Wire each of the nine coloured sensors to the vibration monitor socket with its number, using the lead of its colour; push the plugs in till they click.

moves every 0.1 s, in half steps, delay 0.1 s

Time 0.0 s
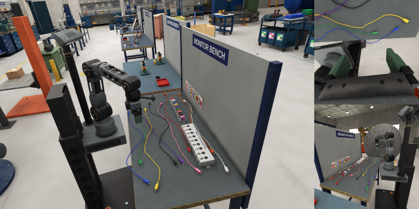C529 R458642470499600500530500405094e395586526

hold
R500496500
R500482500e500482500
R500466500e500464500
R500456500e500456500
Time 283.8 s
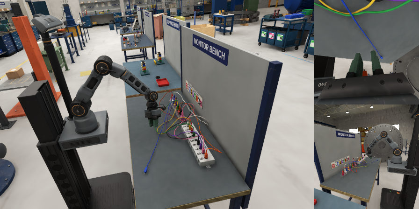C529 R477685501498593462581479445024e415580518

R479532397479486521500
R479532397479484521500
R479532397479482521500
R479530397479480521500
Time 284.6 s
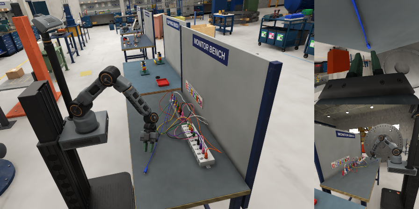C529 R467697458485575436596496473024e425591502

R490516446492494508500
R495508472
R498502492498500500500
hold
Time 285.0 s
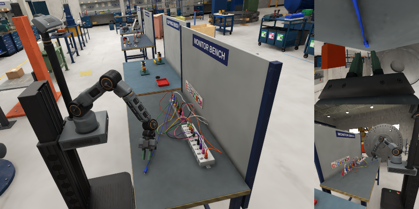C529 R465700448484571432597500477024e427595497

hold
hold
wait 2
R495518478
R491534458
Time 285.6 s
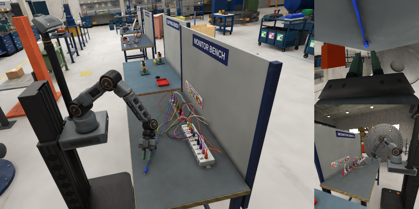C529 R466700448484571431597500477024e427595497

R491538460
R495532476
R496524490
R500516496
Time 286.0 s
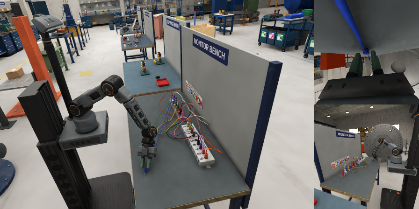C529 R464708440483571431597500476024e429601491

hold
hold
R500500502500500500476
hold
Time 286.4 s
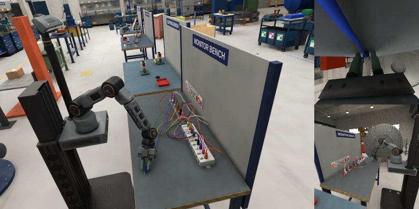C529 R464710440484571431597500477024e429603491

R500500500
hold
hold
hold
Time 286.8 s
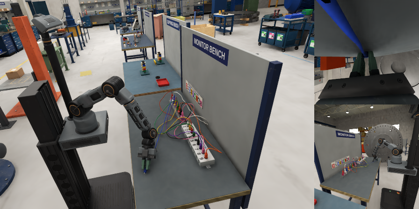C529 R464710440484571431597500477013e430603491

hold
hold
hold
hold
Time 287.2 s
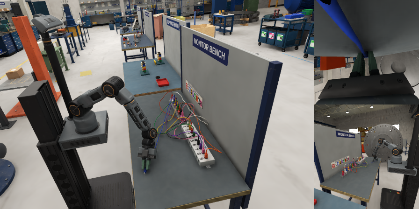C529 R464710440484571431597500477013e430603491

hold
hold
R508478510504508492500
R517454519511516482500
R523444525515520476500
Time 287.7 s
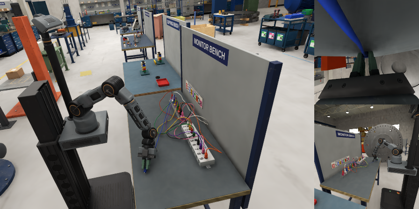C529 R464709440483571432597499476013e429601491

R527448525515520476500
R533450527517520475500
R535452529517520475500
R537456529517518475500
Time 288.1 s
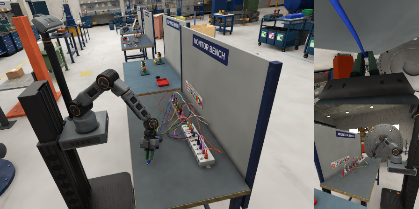C529 R471696447489582444590484459013e423592494

R543458529519516475500
R545462531519514475500
R549464534519514473500
R551466534519514473500
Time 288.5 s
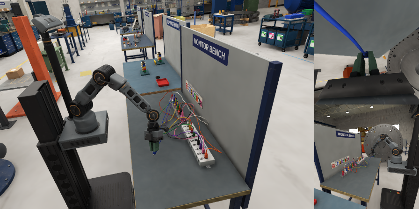C529 R478688452497589455581475447013e419587497

R555468534521512475500
R559472536523512475500
R561474538523512475500
R565478538521512475500
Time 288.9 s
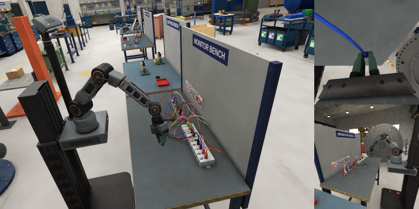C529 R492680461514594470567469433013e418585498

R567480538523512473500
R569484538523510475500
R571486540523510475500
R573490540525510475500
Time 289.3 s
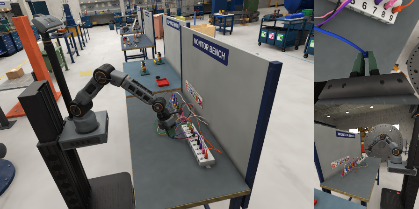C529 R506676470530594484555469422013e420587499

R573494538525512475500
R573498536525512475500
R575502538525512477500
R573508534525512477500
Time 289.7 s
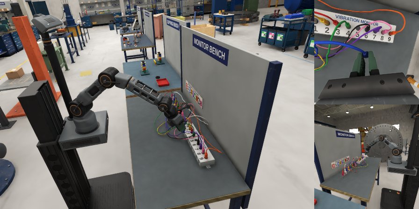C529 R523674478547588498542476413013e426593499

R569512532525512477500
R563516528525514479500
R557522526525516481500
R549528518525518483500
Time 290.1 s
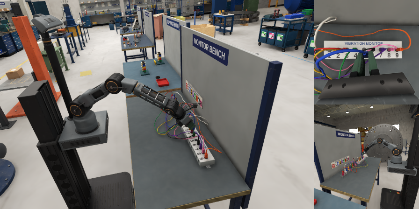C529 R538676486561579508530487405013e432603500

R540534511525520485500
R526542505514512490500
R514548502504504498500
R502552500
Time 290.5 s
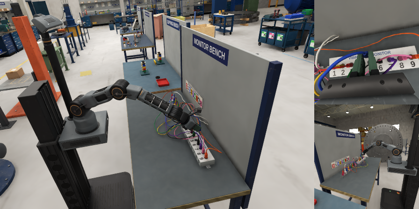C529 R547684489570570512517500401013e437613499

R494546500
R492528498
R496512498
hold
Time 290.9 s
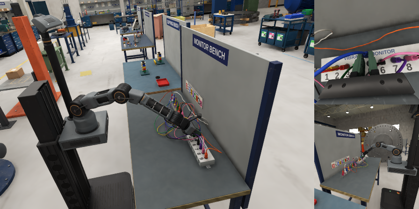C529 R547692489570570512517500401013e439618499

hold
hold
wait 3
R490502498
R480506495
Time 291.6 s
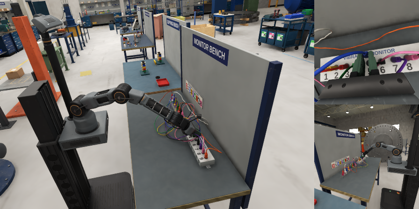C529 R547693489570571512517500401013e439618499

R484516495
R492522498
R490518498
R484508497
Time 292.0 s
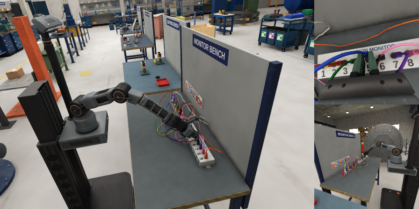C529 R544696488570571512517500401013e438616499

R486504498
R492508498
R496514500500500502500
R498520500
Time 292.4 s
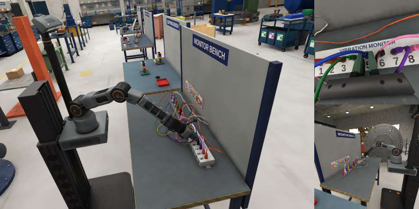C529 R541698487570571512517500401013e438615498

R498528500500500504500
R498538500500500506500
R496546500
R498554500498500508500
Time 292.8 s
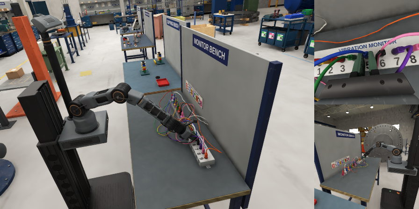C529 R541699488570570512517500401013e438617498

R498552500
hold
hold
R498522500500500506500
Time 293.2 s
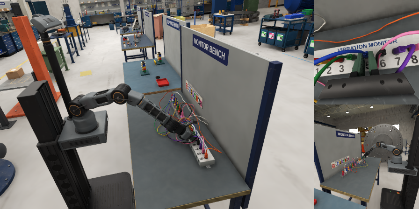C529 R541700488570570512517500402013e439618498

R500500500500500502500
R500494500
hold
hold
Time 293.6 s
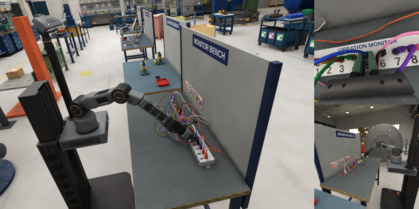C529 R541700488570571512517500402013e438617498

R500498498500502500511
R500500498
hold
R500502500
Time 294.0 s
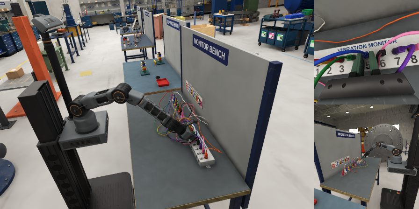C529 R541700487570571512517500401020e438617498

R500504500
hold
hold
hold
R492494498
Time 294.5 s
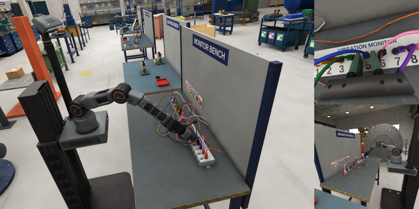C529 R541700488570571511517499401023e438617498

R478482495
R456462493
R440450490502500502500
R448450492500498510500
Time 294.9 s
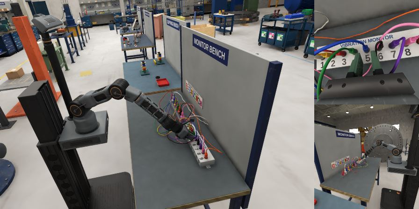C529 R535694486570571512516500401024e435610498

R464458495497498520500
R472460497495500524536
R468452495495500530500
R462446495495500534500
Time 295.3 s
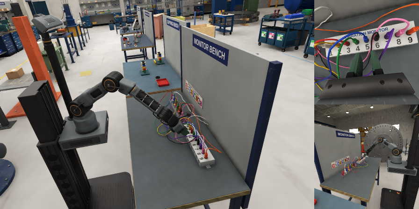C529 R527686485561578511517500401024e429598498

R460442493493500536500
R460442493493500538500
R460442493495500538500
R462444493495500536500
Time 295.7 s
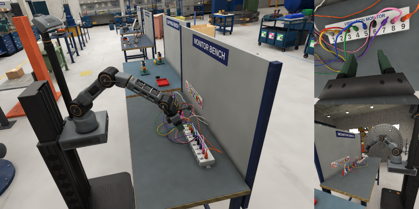C529 R517672483535593506517500401058e425592500

R476466495495500522500
R492488498
hold
hold
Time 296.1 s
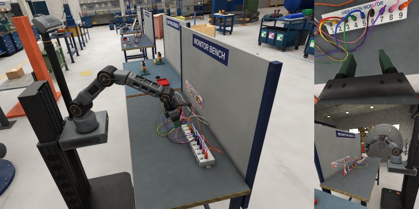C529 R513666482523597503517500401060e424590501

hold
hold
hold
hold
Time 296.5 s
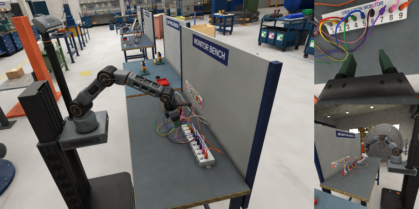C529 R513666482523597504517500401060e424590501

hold
hold
hold
hold
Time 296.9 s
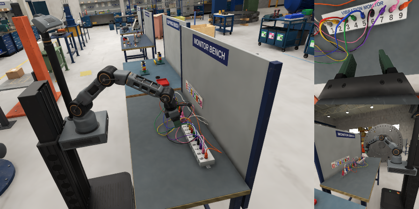C529 R513666482523597504517500401060e424590501

done
